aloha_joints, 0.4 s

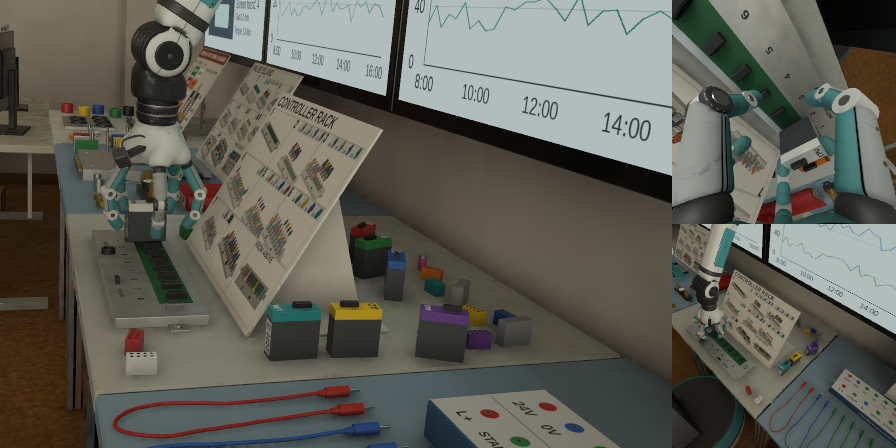R joints 4 79 130 -17 -29 -81, 255 24 857, 0 14 -99, -5 99 14, 93, tips 0 -53 147, 50 -16 147, 34 44 147, -33 44 147, -51 -16 147. Torso joints 983. Base. Camera 124 -1185 1160, 32 92 -24, 95 -31 9
[0.070, 1.379, 2.261, -0.304, -0.507, -1.421, 0.59, 0.000, -0.053, 0.147, 0.050, -0.016, 0.147, 0.034, 0.044, 0.147, -0.033, 0.044, 0.147, -0.051, -0.016, 0.147, 0.983, 0.000, 0.000, 0.000]

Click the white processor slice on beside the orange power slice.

[0.074, 1.397, 2.244, -0.306, -0.508, -1.424, 0.49, 0.000, -0.053, 0.147, 0.051, -0.016, 0.147, 0.000, 0.038, 0.139, 0.000, 0.038, 0.139, -0.051, -0.016, 0.147, 0.983, 0.000, 0.000, 0.000]
